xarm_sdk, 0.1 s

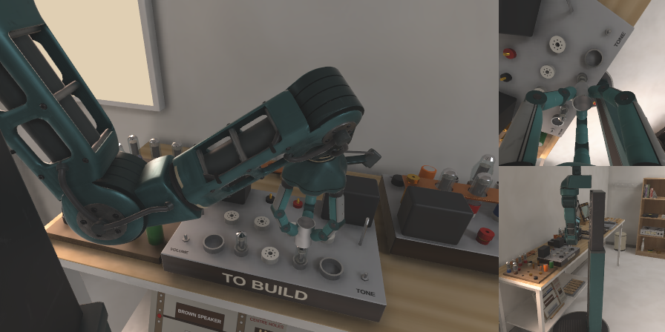R 91 -380 155, 0 0 -100, -88 48 0, 23, tips 0 -19 151, 17 10 152, -18 10 151. Base. Camera -251 -203 497, 83 -19 -52, -21 -98 2
arm.set_servo_cartesian([90.9, -379.8, 155.0, -179.9, -0.2, -118.6])
arm.set_gripper_position(132)
arm.move_thumb(0.0, -18.5, 151.1)
arm.move_index(17.2, 10.0, 152.1)
arm.move_middle(-18.1, 10.5, 151.5)
base.move(0.0, 0.0, 0.0)

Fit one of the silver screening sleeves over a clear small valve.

arm.set_servo_cartesian([90.9, -380.0, 151.0, -179.7, -0.6, -118.6])
arm.set_gripper_position(47)
arm.move_thumb(0.0, 8.8, 134.7)
arm.move_index(-19.6, -9.9, 123.3)
arm.move_middle(17.9, -8.5, 123.8)
